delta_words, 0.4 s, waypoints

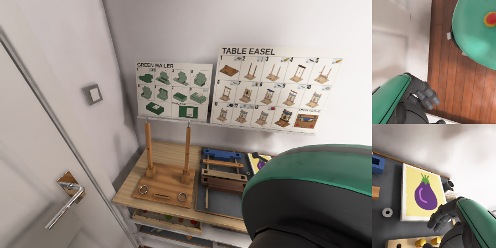R 443 584 409, 0 100 0, 67 0 74, 24, tips 15 27 124, 24 67 125, 6 67 125, -10 40 66, -21 39 60. L -288 968 -306, 27 72 -64, 51 -67 -54, 25, tips 15 -27 124, 21 -67 126, 4 -66 125, -12 -68 122, -27 -70 109. Base. Head -36 31. Camera 1450, 1 53 85, 100 -1 0

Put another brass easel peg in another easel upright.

R left 2 down 35 near 5 tipaway 0 close 1t500500500r500500499l500500500 L right 0 open 1t500500500i500500499m500501500l500499500 B500500500 E500500
